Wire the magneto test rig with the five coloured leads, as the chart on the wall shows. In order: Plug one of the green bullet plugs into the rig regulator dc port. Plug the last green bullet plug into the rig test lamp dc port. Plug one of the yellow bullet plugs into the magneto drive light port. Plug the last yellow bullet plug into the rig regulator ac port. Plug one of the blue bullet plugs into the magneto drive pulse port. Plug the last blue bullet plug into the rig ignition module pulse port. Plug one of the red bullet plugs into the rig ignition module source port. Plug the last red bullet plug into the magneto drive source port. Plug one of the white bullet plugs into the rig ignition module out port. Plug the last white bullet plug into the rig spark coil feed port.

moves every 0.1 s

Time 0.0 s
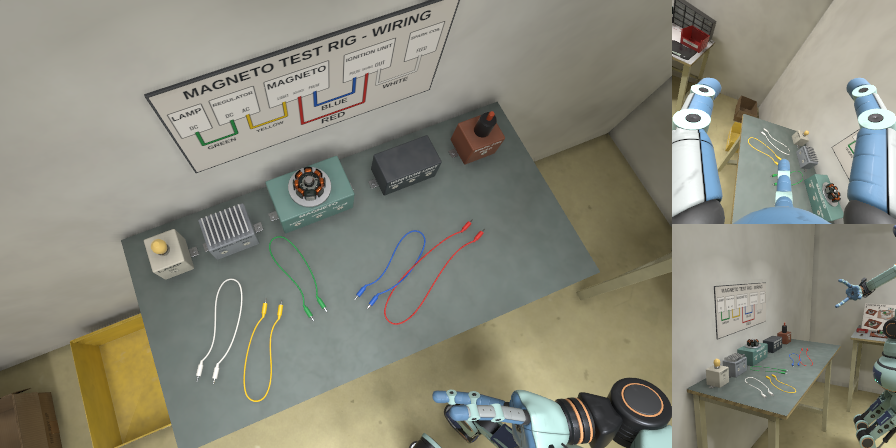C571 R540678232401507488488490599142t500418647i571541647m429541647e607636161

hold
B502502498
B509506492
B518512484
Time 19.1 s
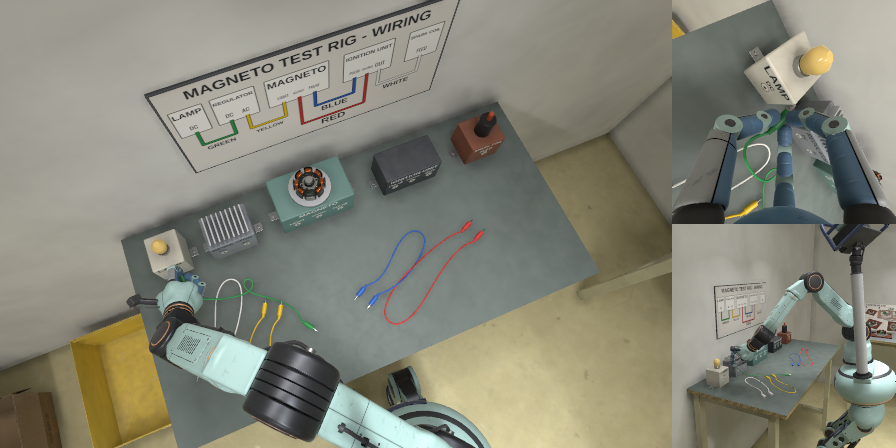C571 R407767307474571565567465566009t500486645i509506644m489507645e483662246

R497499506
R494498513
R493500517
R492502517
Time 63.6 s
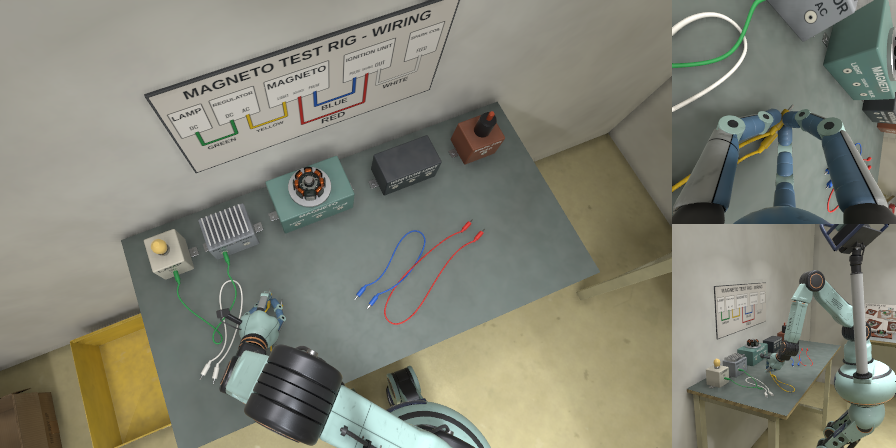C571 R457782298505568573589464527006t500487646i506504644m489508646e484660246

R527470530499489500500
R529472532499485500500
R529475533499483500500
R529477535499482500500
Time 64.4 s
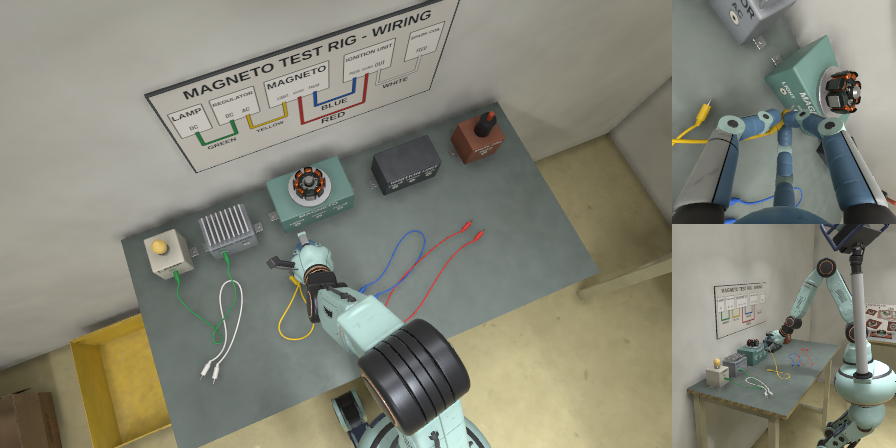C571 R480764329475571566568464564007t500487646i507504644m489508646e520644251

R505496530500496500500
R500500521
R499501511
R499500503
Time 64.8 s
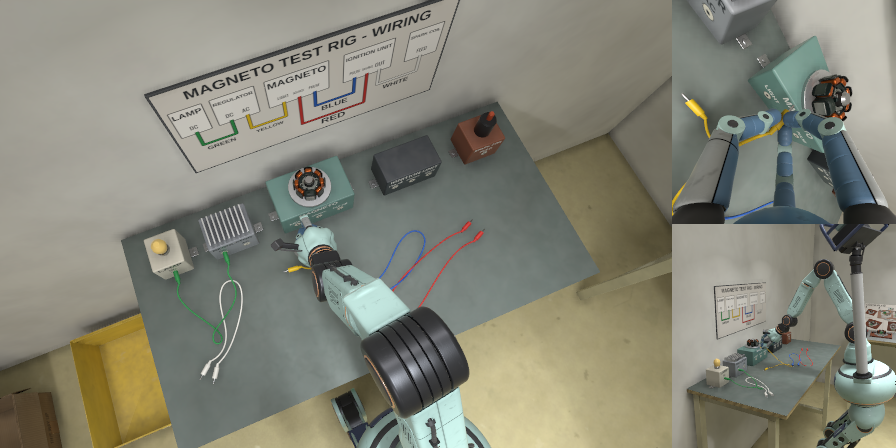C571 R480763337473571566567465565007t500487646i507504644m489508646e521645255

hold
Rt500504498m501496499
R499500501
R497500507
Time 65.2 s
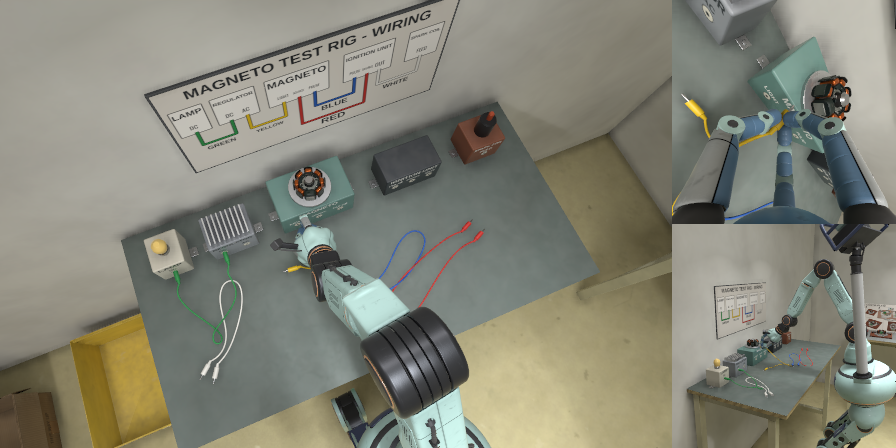C571 R480763337473570566567464565007t500488646i507504644m488508647e521645255

R494500513
R493501517
R493502518
R494504515
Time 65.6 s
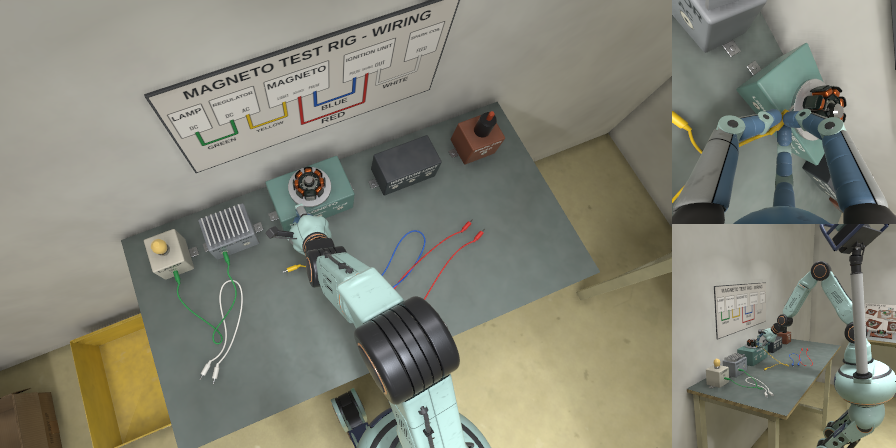C571 R477764344473571566567464565007t500488646i507504644m488508647e519648259

R495507511
R498507506
R499507502t500502499m502497499
R500505499t500501500m501499500
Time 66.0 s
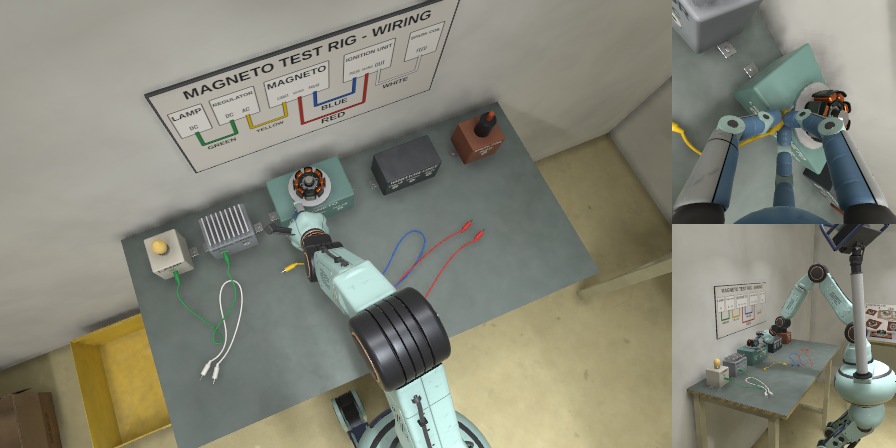C571 R476767347473570566567464565007t500488646i507504644m488508647e517651262

R500504499t500499500i501501500m499501500
R501504499t500497500i503502500m497501500
R501504498t500496500i503502500m497501500
R501504498
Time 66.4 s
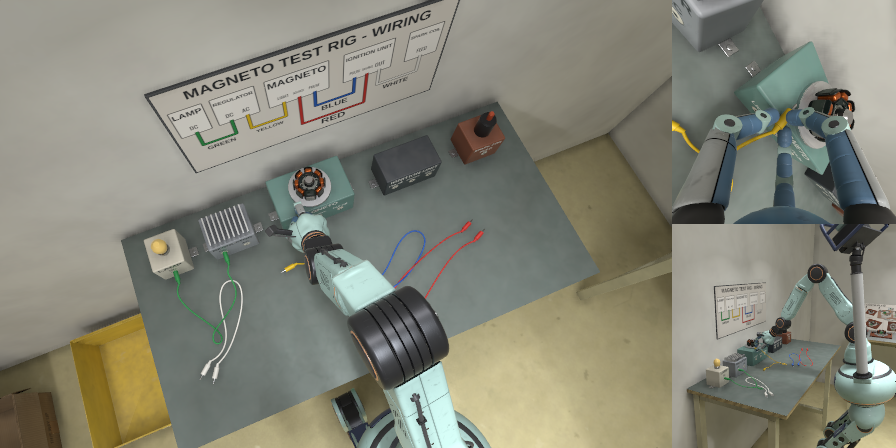C571 R476768346473570566567464565013t500485646i510506645m486509647e517651263

R501503498t500499500
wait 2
Ri497499499
hold
R500502500500500500500i501501501m502498499
R500503500506500503500m501499499
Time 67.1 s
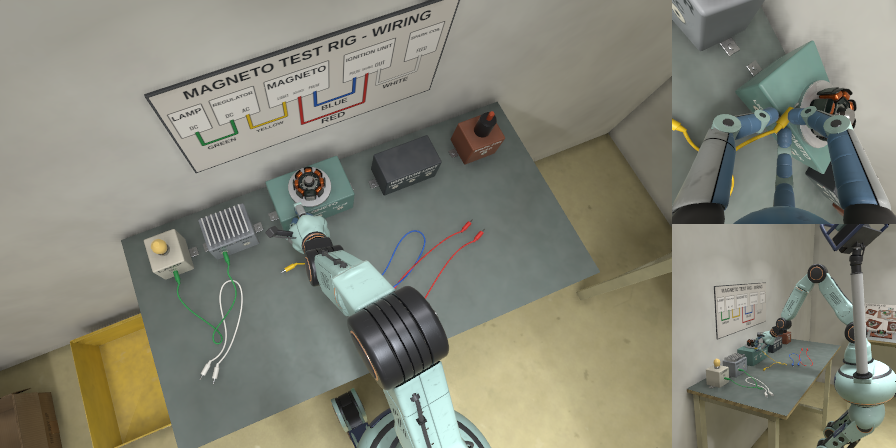C571 R476768346473570566567464565016t500484646i512507645m485509647e517651263

R500504500512500505500i502501502m501499500
R500503500510500504500i501501501
hold
hold
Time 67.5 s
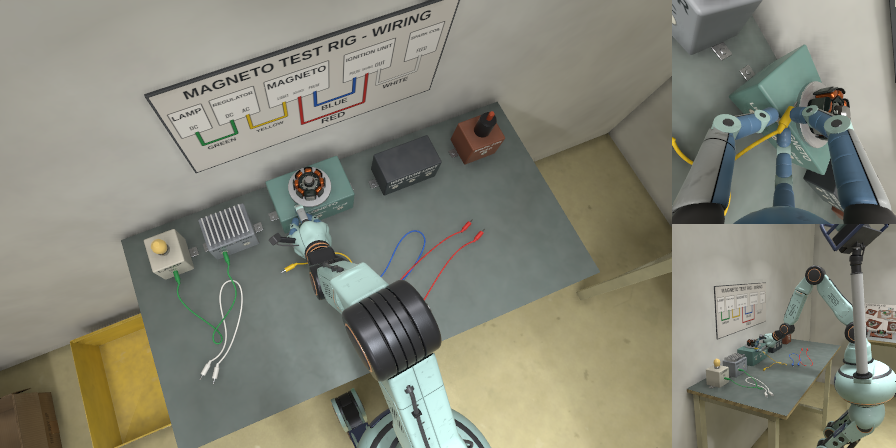C571 R476769346470560574569460560017t500484646i514508647m486508647e515654265

Rt500504500m505498500
hold
Rt500504501m505498500
Rt500500499i497498499m504499498
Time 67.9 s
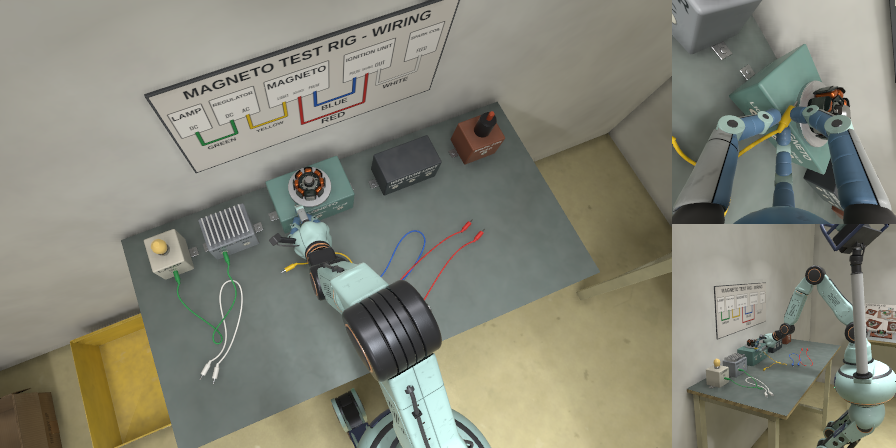C571 R476769345470560574569460560014t500487647i515509647m487507648e515653265

Rt500506496i489493494m511494493
Rt500512493i481489489m519490488
Rt500515492i478488486m522489486
Rm521490487
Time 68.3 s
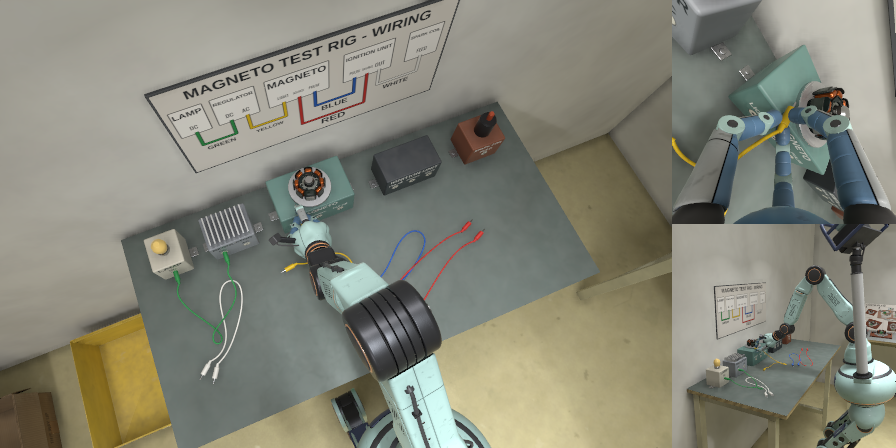C571 R476769346470560574569460560009t500489645i513507646m489505646e515653265

hold
Rm519489488
R500501501
R500499500
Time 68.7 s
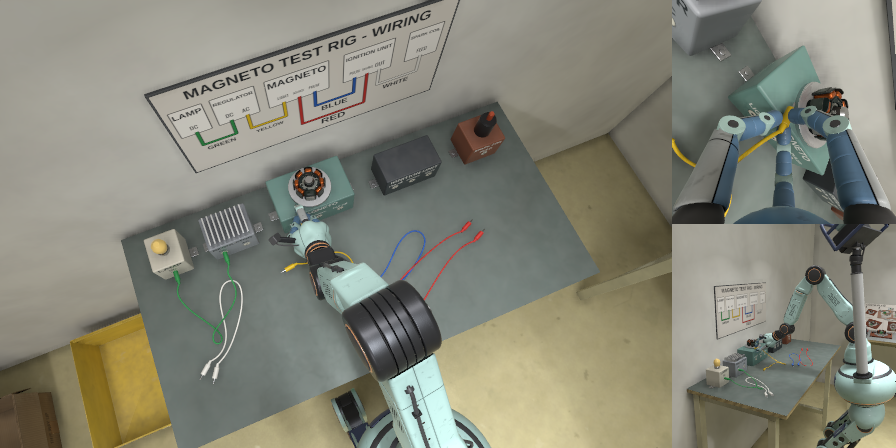C571 R476769346470560574569460560008t500490645i512507646m490505646e515653265

R500498498
R504500487501500500500t500510495i484491490m516491490
R508505476503500501500t500508496i487493492m513493492
R508515475509500504500t500509495m514492491
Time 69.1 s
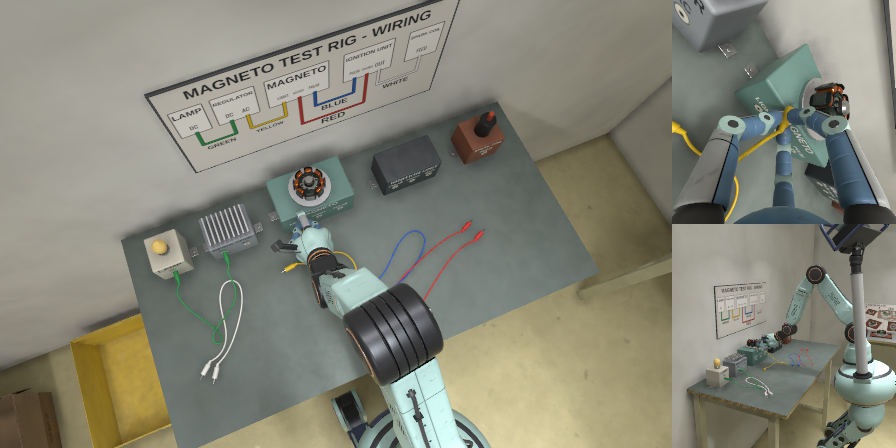C571 R477768342470559575569459560008t500489645i511506646m489505646e515652264

R505525479515500506500t500509495m513492492
R501531486516500506500t500510494i485492491m515491490
R499531492516500506500t500512493i484491490m517490489
R498528498512500505500t500514492i482490488m519489487
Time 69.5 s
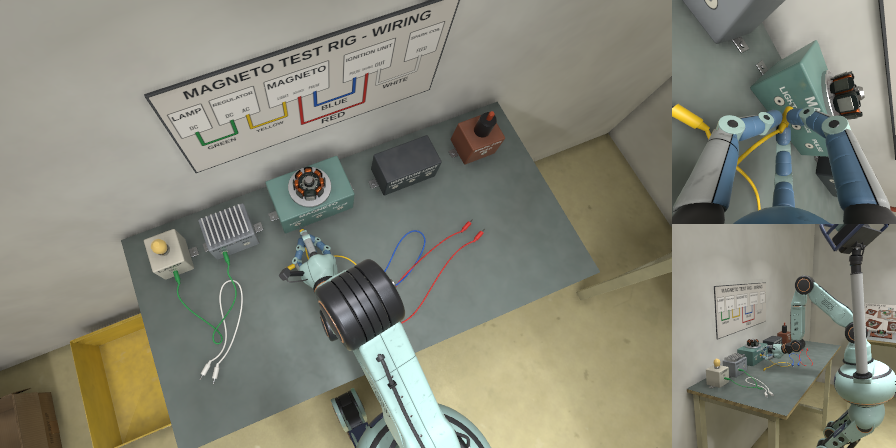C571 R479780334465537586573453550007t500489645i511506645m489505646e505670277

R497523502507500503500
R498513503t500511494i485492491m516491490
R500505501t500509496i488494494m512492493
hold
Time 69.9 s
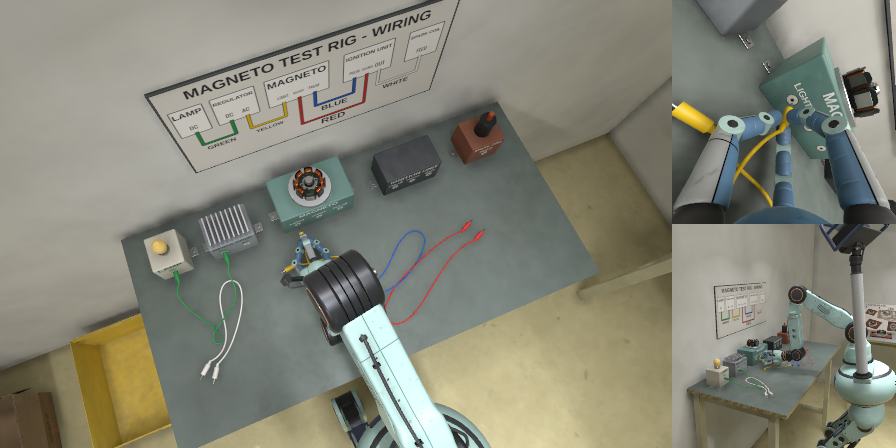C571 R478786335464531588574452547007t500489645i511506645m489505646e501680283

Ri488494493
R500500501t500509495
R499500502498500499500
R498499503496501498500
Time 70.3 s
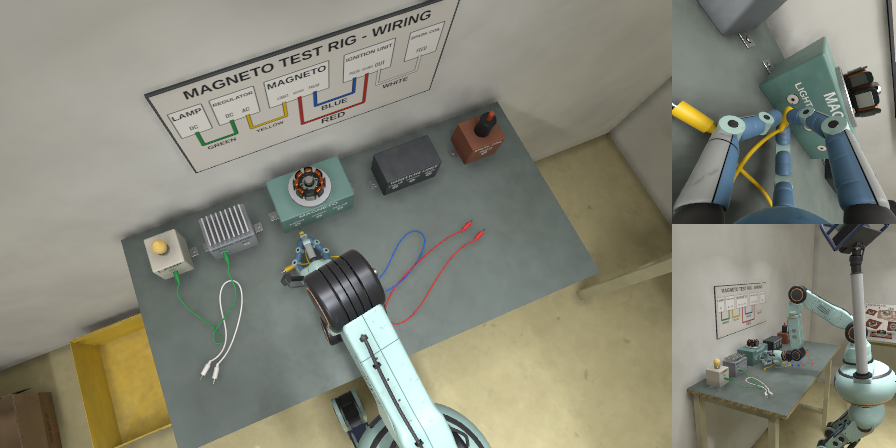C571 R478786335464532588574453547008t500489645i511506645m489505646e501679282

R498499503495501498500
R498499503495501498500
R499499504
R498499504
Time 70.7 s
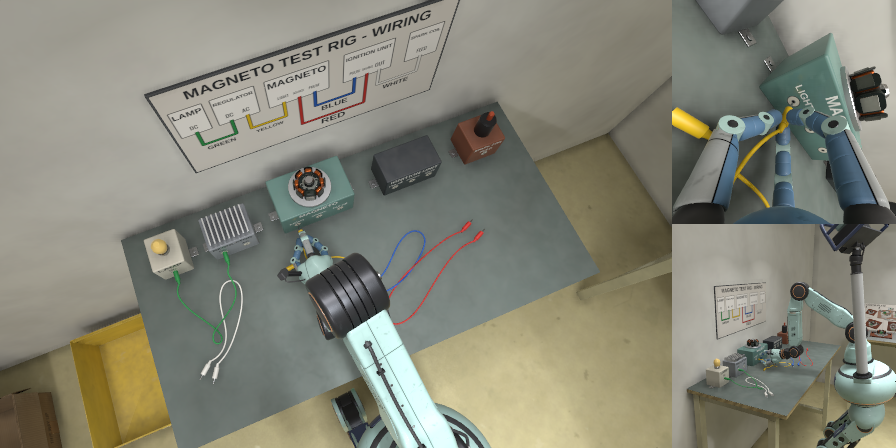C571 R477786336466538586574454549008t500489645i511506645m489505646e502675280

R498500504
R498500504
R499500504
R499500504
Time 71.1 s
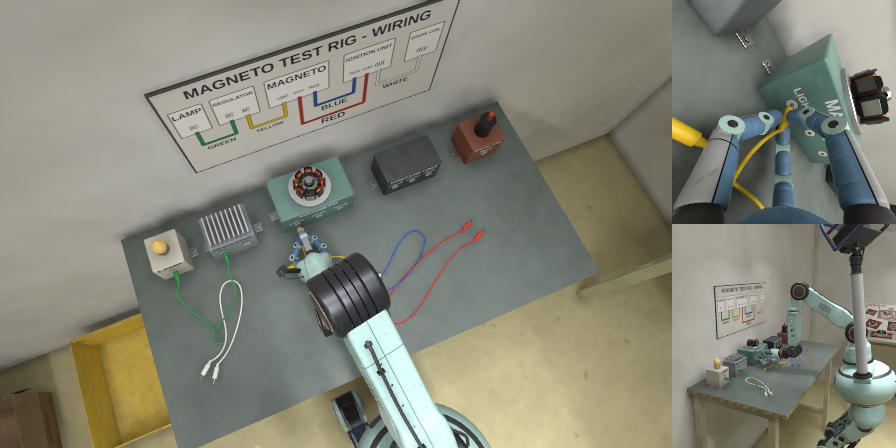C571 R476786338466538586574454549008t500489645i510506645m489505646e502675280

R498500506t500511494i488493493m513491492
R497500507t500512493i487492491m515490490
R496500509t499514492i485491490m518489489
R496500509t499515492i484490489m519489488
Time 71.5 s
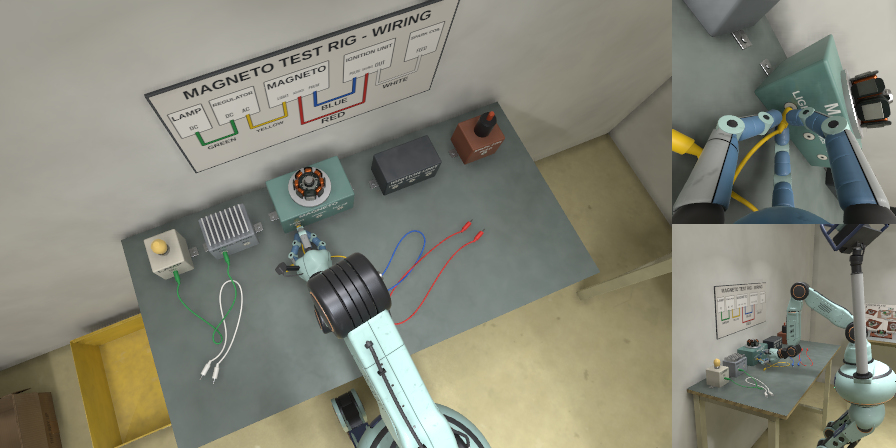C571 R476786340466538586573454549007t500489645i510506645m488503646e503675280

R496500509i485490490
R496500510t499515492m519490488
hold
Rt500514493i483490489m521491487
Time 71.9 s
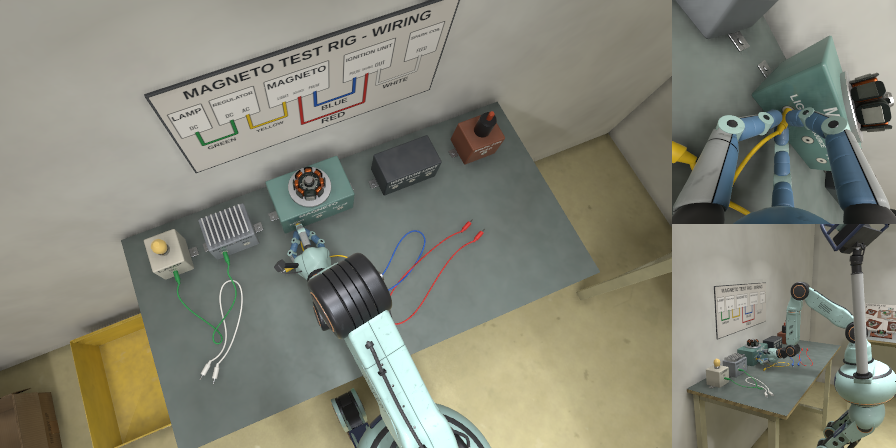C571 R475786341466539586573454549007t500489645i509506644m488503646e503675281

R498501504
R499501502
R500501500
R501500498
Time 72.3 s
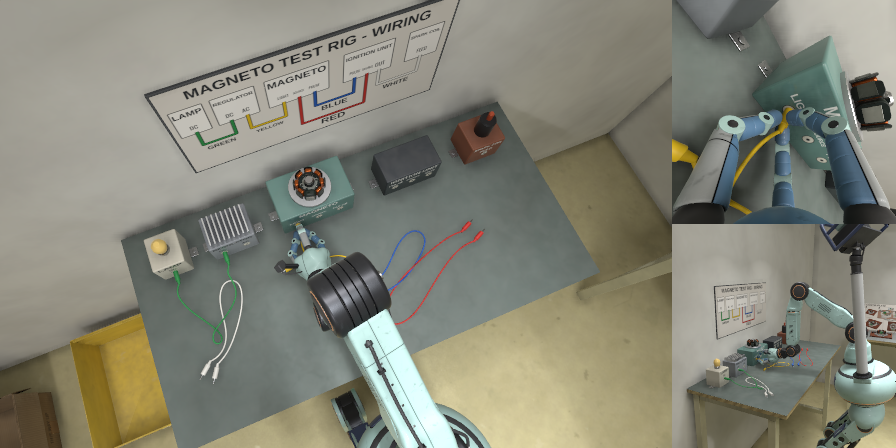C571 R475786341466538586574454549007t500489645i510506645m489504646e503675281

R501500498
Rt500508496i488493493m514493492
hold
Rt500510494i486492491m516491490
Rt500509495i488493492m513493492
Rt500503499i496498498m505498498
R500500500t500499500i501501500m499501500
Rt500497500i503502500m497502500
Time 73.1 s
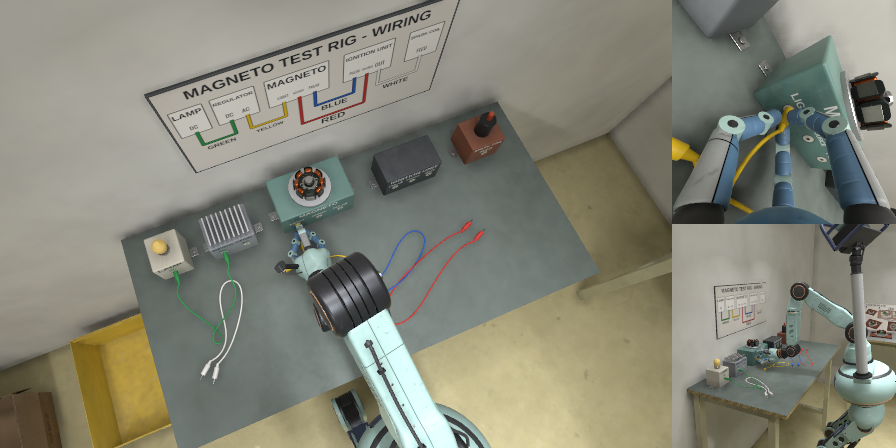C571 R475786341466538586574454549009t500488646i511507645m488505646e503675281

Rt500495500i504502500m496502500
hold
Rm498502500
Rt500498501i502501501m499502500
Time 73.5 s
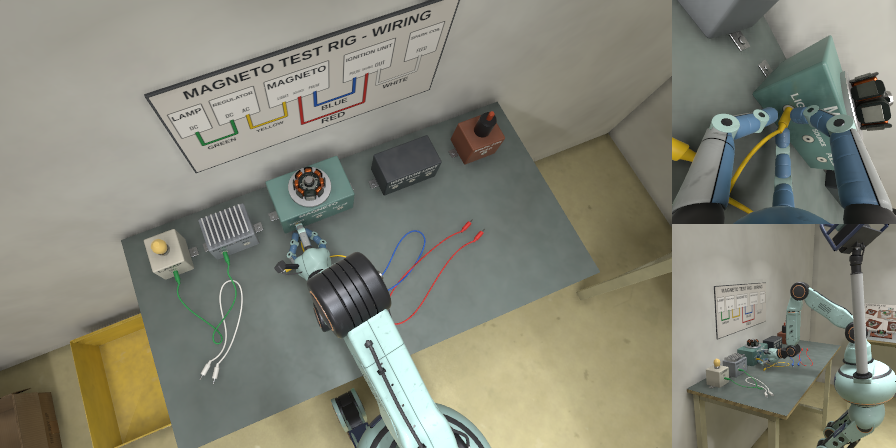C571 R475786341466538586574454549018t500483646i515509645m484507646e503675281

R501500498t500498501m499502500
R502499495i502501501
R504496492498500500500m499501500
R505493489496500499500t500499500
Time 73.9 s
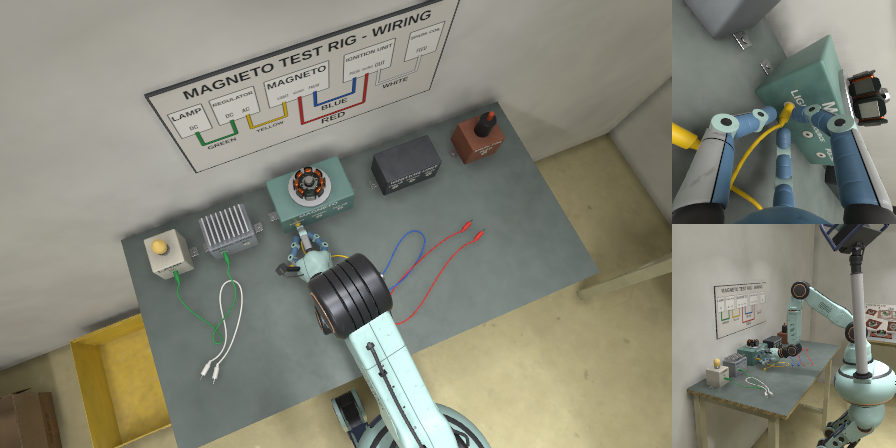C571 R477785338467540585573454550022t500481647i516510646m483509646e503674280

R505490487494500497500
R505488487492499496500
R504489490494495497500
R503493494497490499500
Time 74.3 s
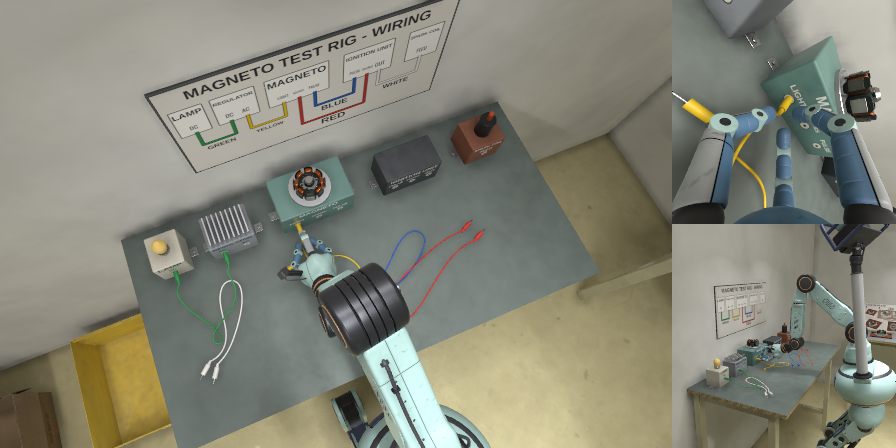C571 R478781333464549580569456558023t500481647i516510646m483509646e507664274

R503496497498485500500
R502496499499482500500
R502497499499480500500
R502498498499480499500
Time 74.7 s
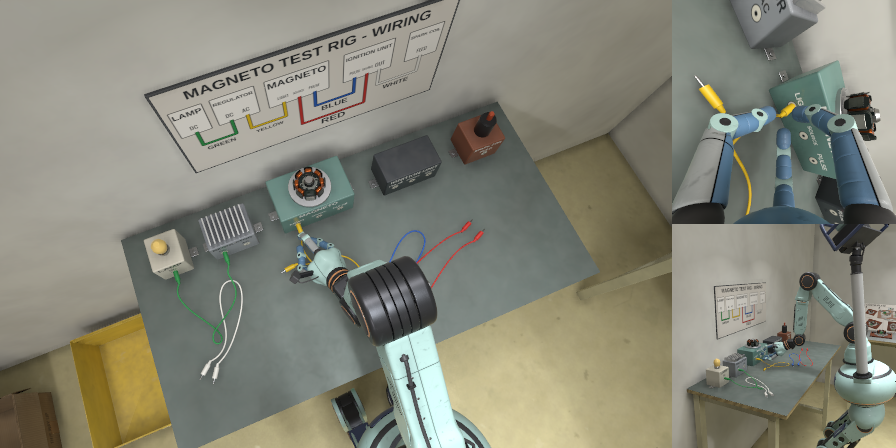C571 R479779332445550567551456574023t500481647i516510646m483509646e517662276

R502498498498481499500
R502498498499481500500
R502499498499480500500
R501500499499480499500
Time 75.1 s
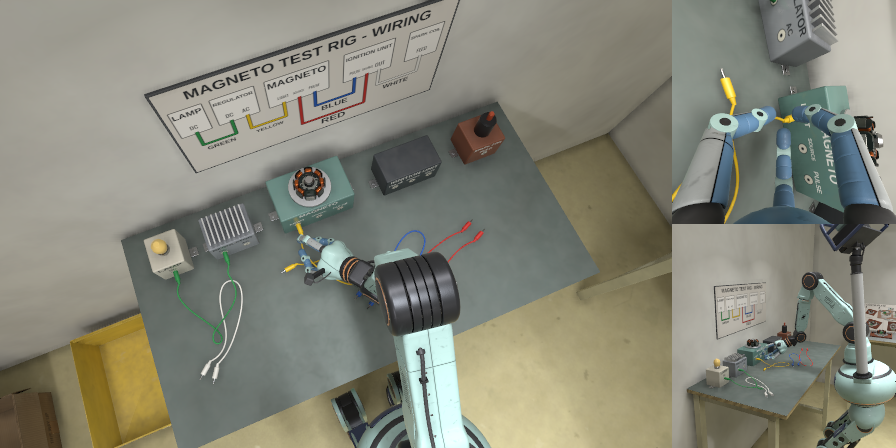C571 R479779330429552548526457586023t500481647i516510646m483509646e525662279

R501500499499481499500
R501501499499481499500
R500502499499480499500
R500503499499480499500
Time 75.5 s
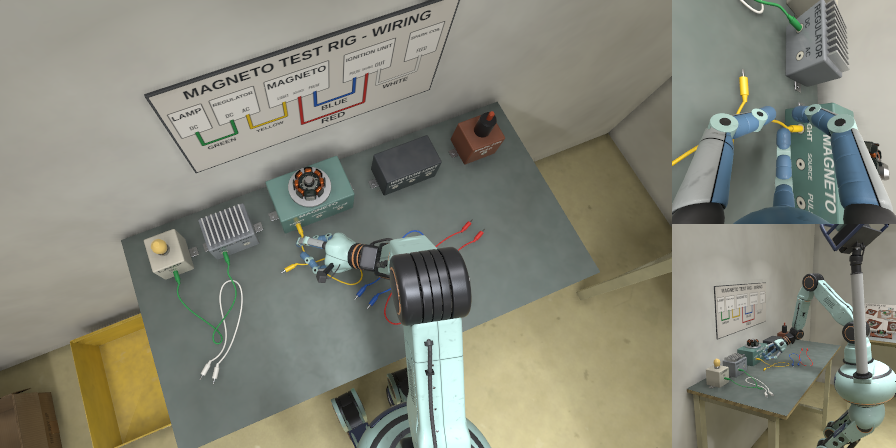C571 R479779329420554525500457591023t500481647i516510646m483509646e531664282

R500503499499481499500
R500503499500481499500
R500502500500481499500
R500503500500481499500
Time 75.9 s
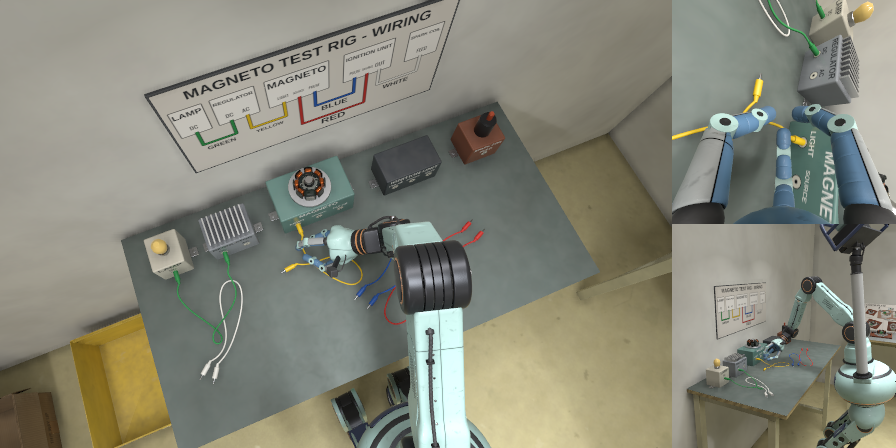C571 R480781328417556501473458587023t500481647i516510646m483509646e533668286

R499503500500481499500
R499503500500481499500
R499503500500481499500
R498504500500481498500
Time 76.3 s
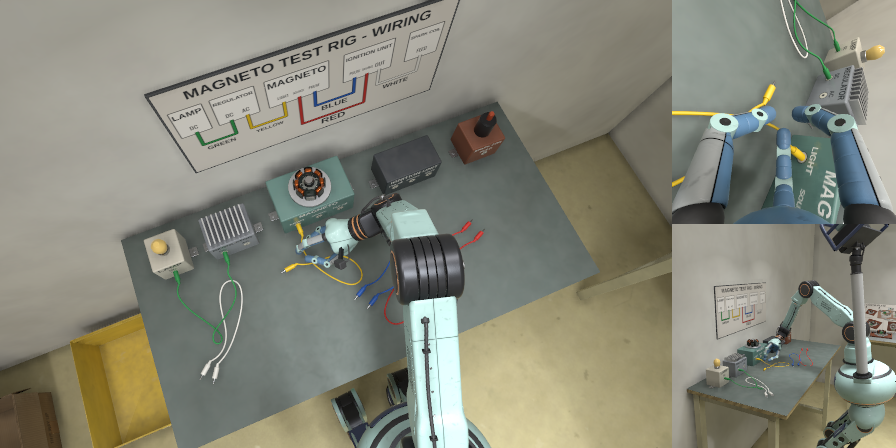C571 R479782327421557478449459575023t500481647i516510646m483509646e532674290

R498504500500481499500
R498504500500483499500
R498507499500487499500
R497508498500491500500
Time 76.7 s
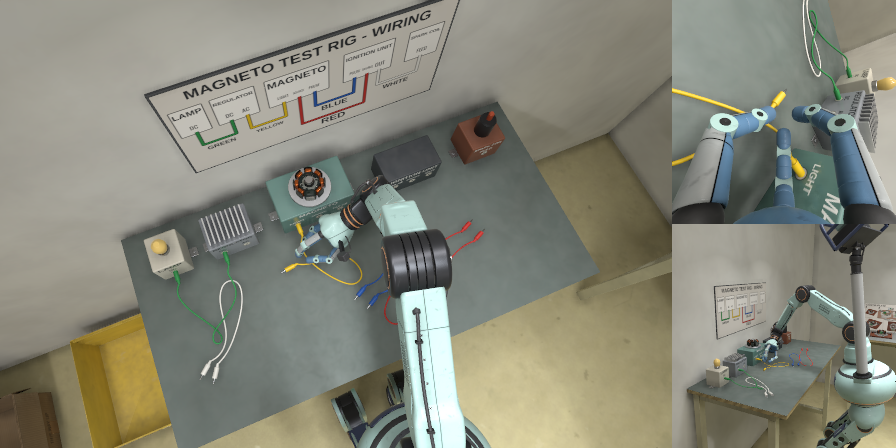C571 R479785326429559460432460561023t500481647i516510646m483509646e529681294

R498505499
hold
hold
R493503495
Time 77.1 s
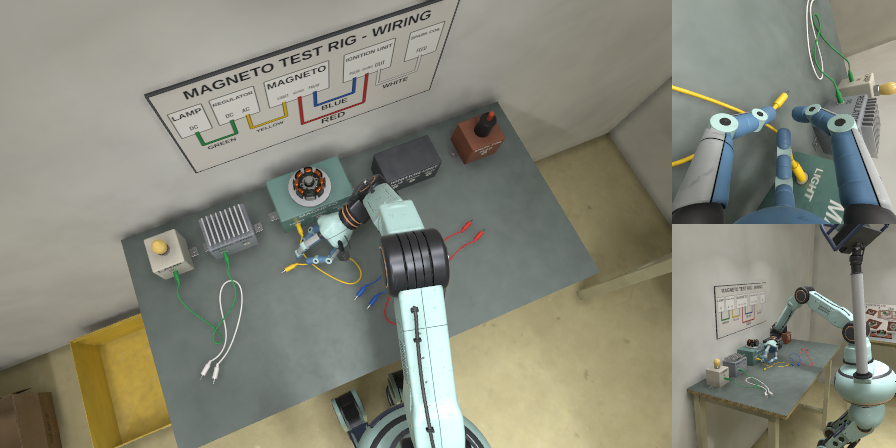C571 R479786326430558459431459560022t500481647i516510646m483509646e529683295

R486506490m500501501
R483508488500501499500
R484510489
R486512491
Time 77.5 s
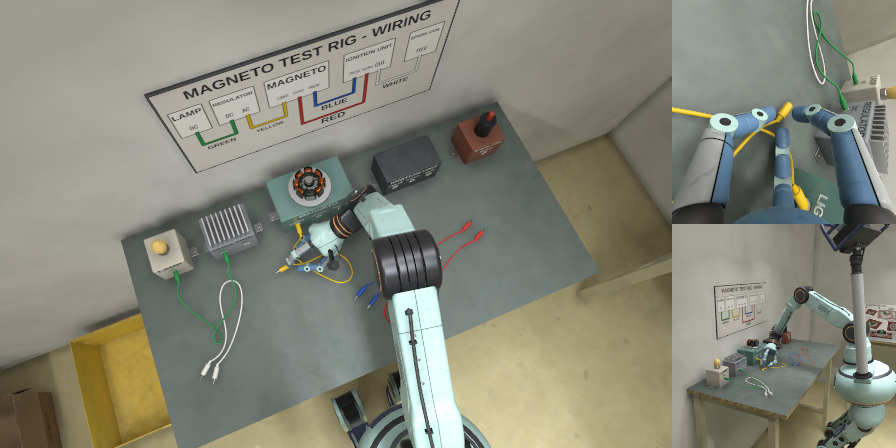C571 R472789321429559460432460561022t500481647i516510646m483508647e525683294

R488513494t500501500i499500500m502502500
R493510497t500504499i496497498m506498498
R496507498500499500500i495497498m506496497
Rt500504498i495497498m506495497
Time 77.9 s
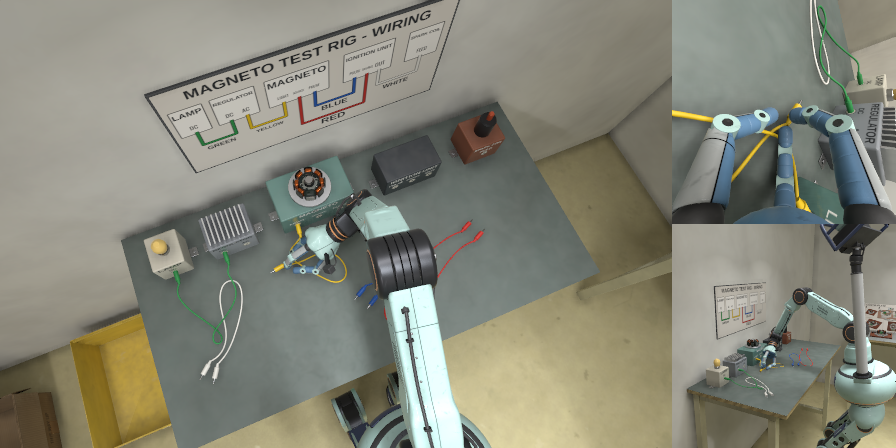C571 R471792321429559461432459561014t500484646i513507645m488509645e524685295

R497504497
hold
R498503498
hold
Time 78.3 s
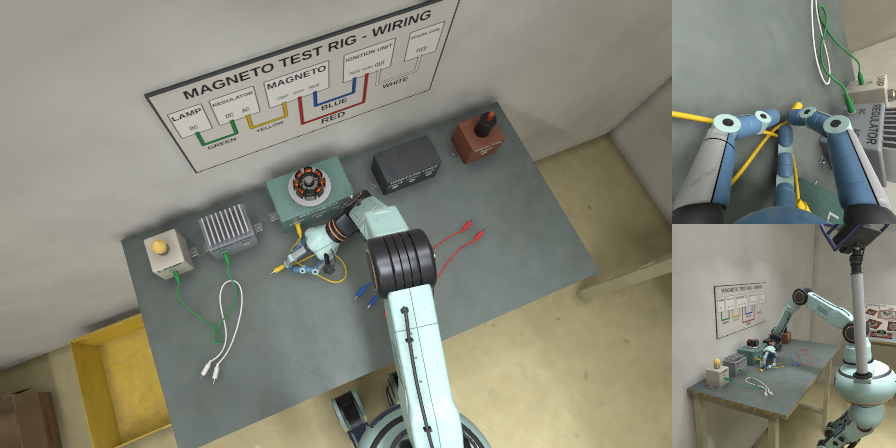C571 R470793321429559461432459561010t500486644i511506644m490508644e524685295

hold
R498501497
R498497497
R497486497499500500500
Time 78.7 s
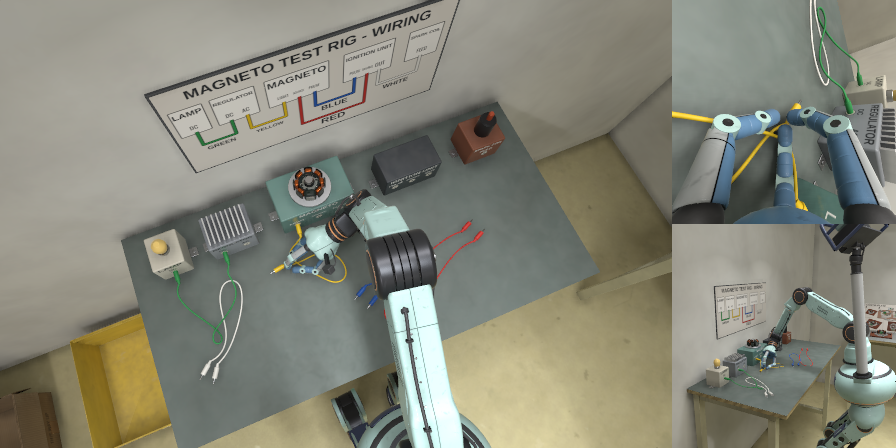C571 R470791320429559461432459561010t500486644i511506644m490507644e524684294

R498477497500502500500
R500477497500509499500
R502481498501515499500t500500502i500500502m497505502
R503485499501517498500
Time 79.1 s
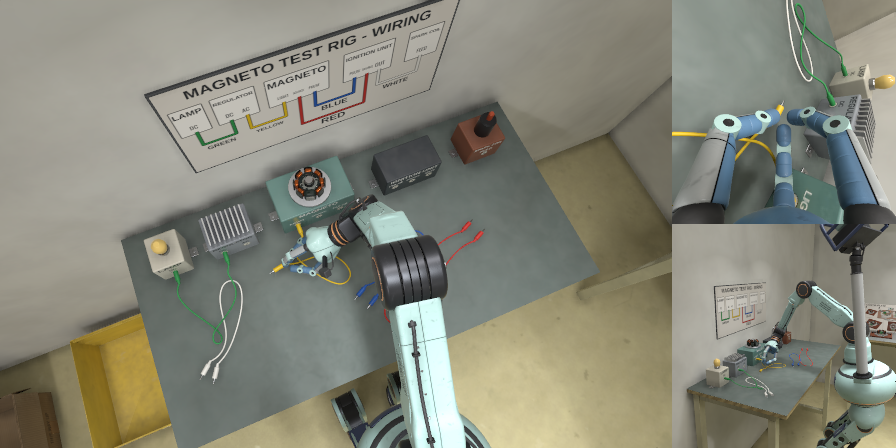C571 R470783320425560473443460571011t500486645i511506645m488507645e525674289

R503489500500518498500t500501502i499499502
R503490500500519498500t500499500i499500500m500500501
R503491499501518498500t500504498i495497497m506496498
R502493499501513499500t500502500i499500500m503498500
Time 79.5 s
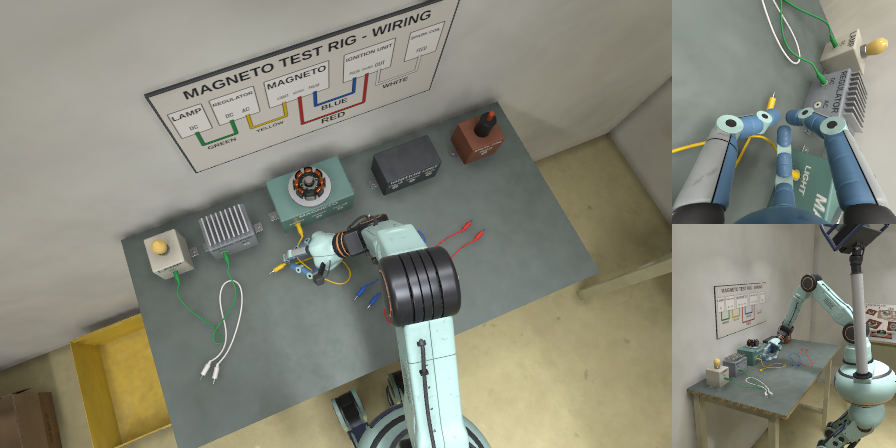C571 R471778320422562494462460584008t500488645i509505645m489507645e527664282

Rt500502501m503498501
Rt500501500i499499500m501499500
Rt500500501i501500501m501499501
R500501501500499500500
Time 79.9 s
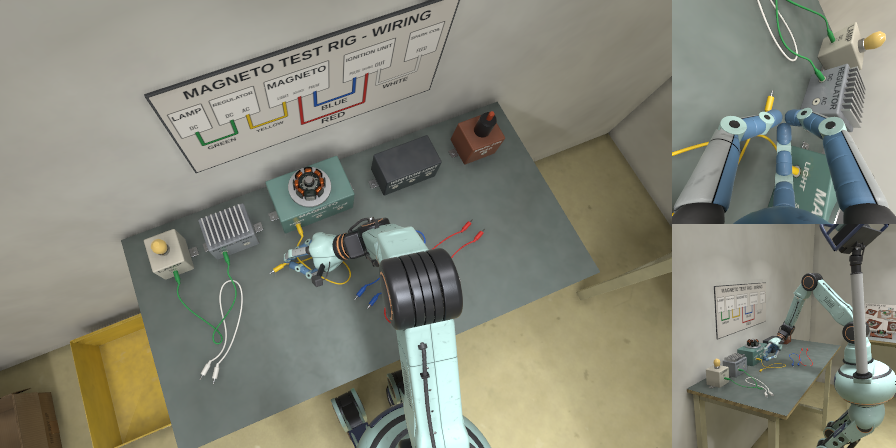C571 R471778320422562496464460585006t500489647i509505646m490506646e527663280

R500502504501495499500t500496501i504502501m497502501
R499504507501491499500t500493500i506504500m494503500
R499506508501488498500t500493500i507504500m493504500
R499507508502486498500m495503500
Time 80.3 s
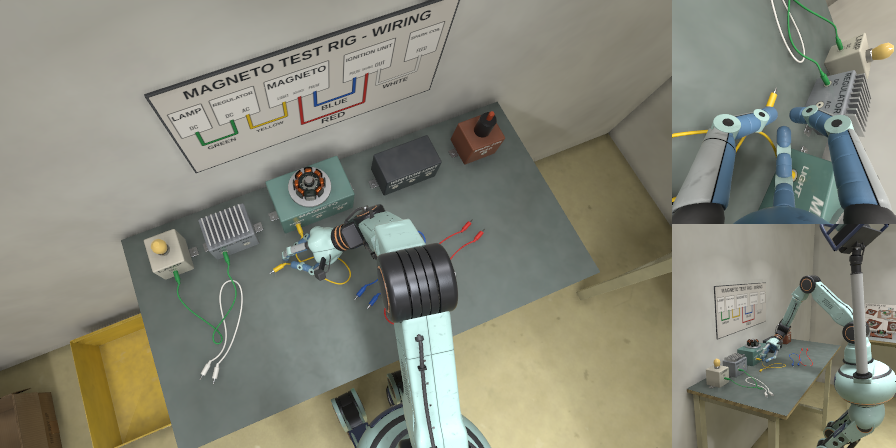C571 R471780323424564486452460578019t500482647i515509647m485509647e527667283

R498507507503484498500
R498507506503485498500
R498507506502486498500
R498507505502488498500
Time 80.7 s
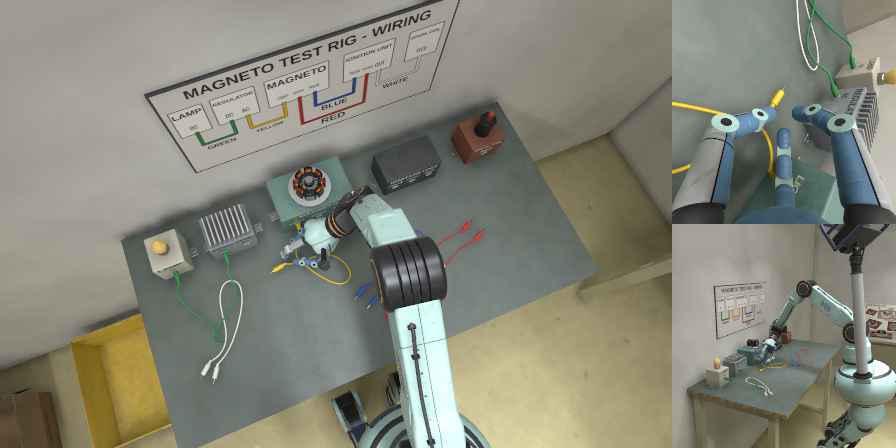C571 R471783325430567473436459565023t500481647i517510647m483510647e525673288

R498508504501492499500
R498507502501496500500
R499504501501498500500
hold
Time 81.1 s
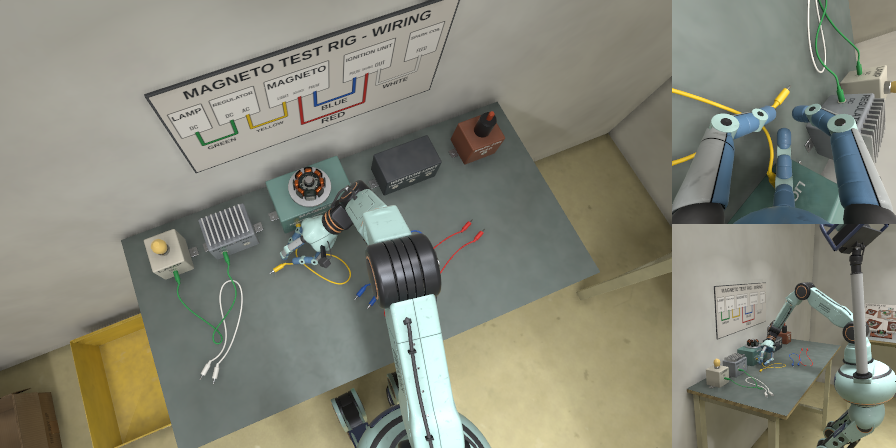C571 R470786326433568469430459559023t500481647i517510647m483510647e523677290

hold
R494502495500501500500
R487505490500502500500
R485508488500503500500
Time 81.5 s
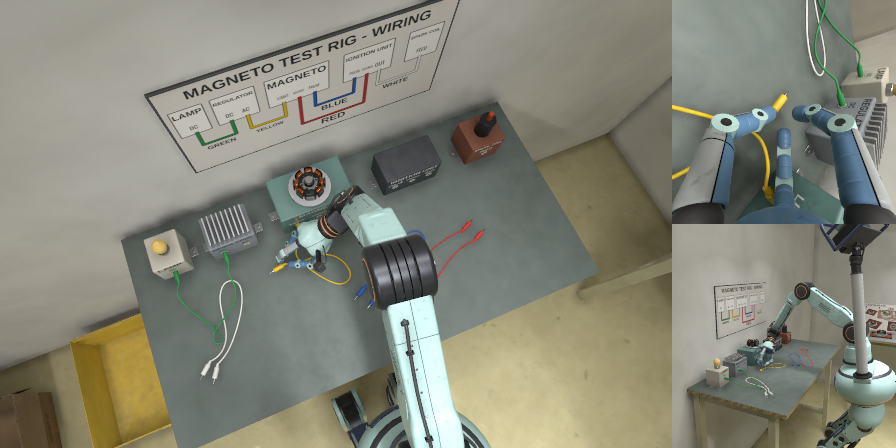C571 R467787323433568470432459560023t500481647i517510647m483510647e522676289

R486510489500503500500
R489512492
R493512494t500502500i499500500m501499500
R496509497t500505498i495497498m505497498
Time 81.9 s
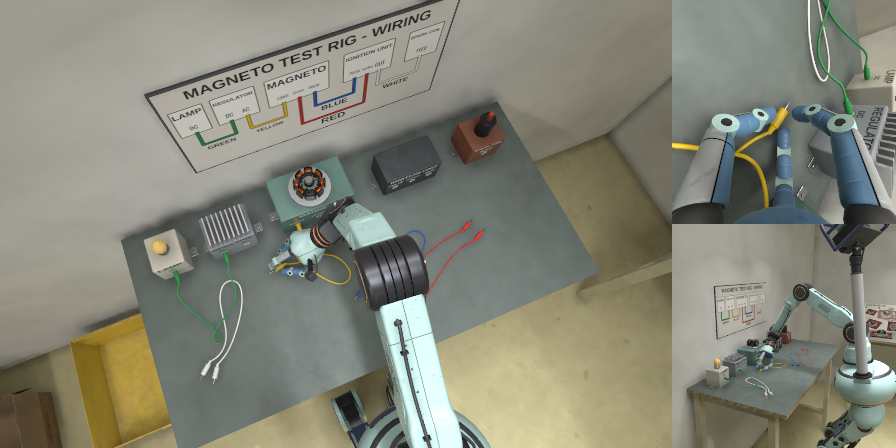C571 R462792320432568471433459561021t500483646i517510647m483510647e519678289

R499505499t500503500i497498500m503498500
Rt500502499i496498498m504498498
Rt500501500i496498498m504498498
Rt500502500i496498498m505497498
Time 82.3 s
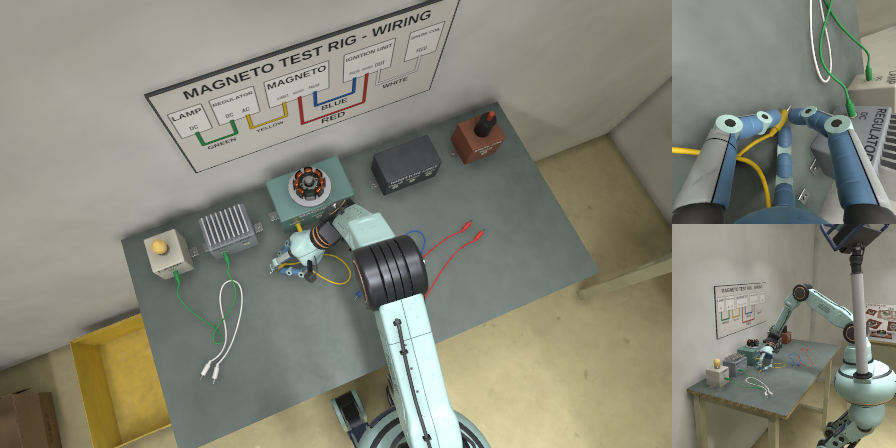C571 R462793320432568471433459561012t500487645i512507645m487508645e518678290

hold
R499502501t500501500m503497499
Rt500501500i498499500
Rm503496498
Rt500501500
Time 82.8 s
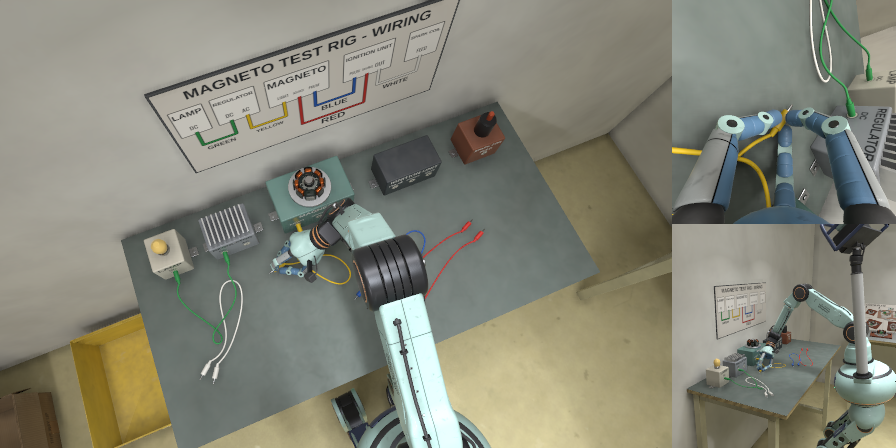C571 R462793320432568471433459561008t500489645i509505644m488508646e518679290

hold
hold
R500500500
R500496500
R501485500500501500500
